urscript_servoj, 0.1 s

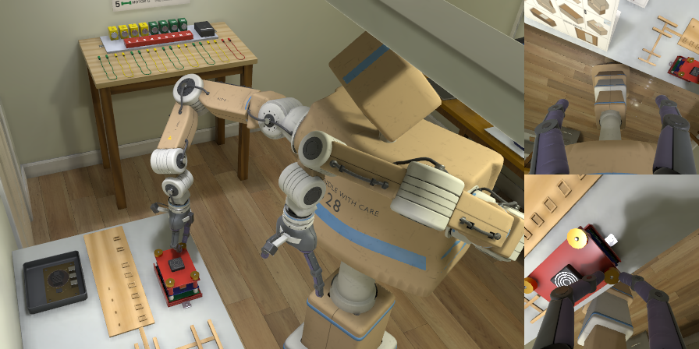R joints 16 84 -53 112 -57 -18 -95, 201 -481 915, 0 1 -100, -91 -42 -1, 20, tips 0 -19 146, 0 18 146. L joints 129 -12 -95 91 -75 38 -74, 284 -21 1233, 0 0 -100, 0 -100 0, 126, tips 0 75 146, 0 -74 147. Torso joints 662. Base. Camera 915 409 2095, -60 -50 -62, -67 74 5
servoj([0.2822, 1.4653, -0.9224, 1.9634, -0.9932, -0.3221, -1.6504]) # right
rq_move(214) # right
set_thumb([0.000, -0.019, 0.146]) # right
set_index([0.000, 0.018, 0.146]) # right
servoj([2.2484, -0.2064, -1.6627, 1.5819, -1.3075, 0.6562, -1.2950]) # left
rq_move(0) # left
set_thumb([0.000, 0.075, 0.146]) # left
set_index([0.000, -0.074, 0.147]) # left
set_torso([0.662])
set_base([0.000, 0.000, 0.0000])

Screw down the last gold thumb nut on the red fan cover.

servoj([0.2645, 1.4657, -0.9058, 1.9658, -0.9904, -0.3262, -1.1953]) # right
rq_move(244) # right
set_thumb([0.000, -0.008, 0.142]) # right
set_index([0.000, 0.003, 0.141]) # right
set_base([0.000, 0.000, -0.0003])
